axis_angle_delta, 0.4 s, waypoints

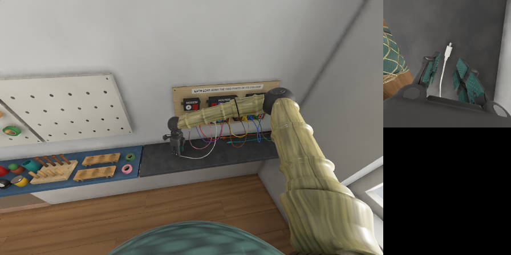R 687 8 766, 1 1 -100, 89 -45 0, 39. Base. Camera 134 -12 1437, 76 -10 -65, -13 -99 0

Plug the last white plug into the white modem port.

position: -0.3 0.4 -2.8; gripper: 2.1
base: 0.0 0.0 0.0
